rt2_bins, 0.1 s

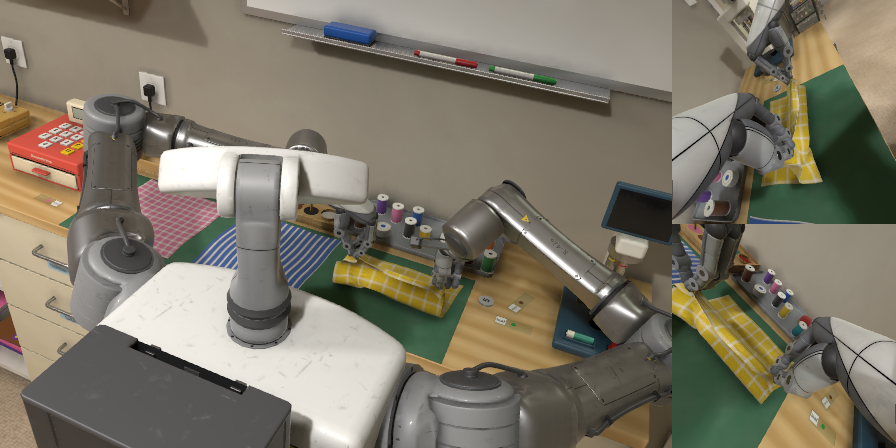R 604 -95 85, 2 1 -100, 96 26 2, 0, tips 18 47 133, 27 56 136, 3 51 135, -12 51 131. L 602 96 93, 0 0 -100, -34 94 0, 0, tips 19 -50 131, 25 -59 133, 10 -58 139, -11 -51 132. Base. Camera -366 -244 851, 77 30 -56, 41 -91 7

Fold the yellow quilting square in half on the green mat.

0 129 128 128 128 128 128 255 128 128 128 128 128 128 128 128 128 128 128 128 130 128 128 128 128 128 255 128 128 128 128 128 128 128 128 128 128 128 128 128 128 128
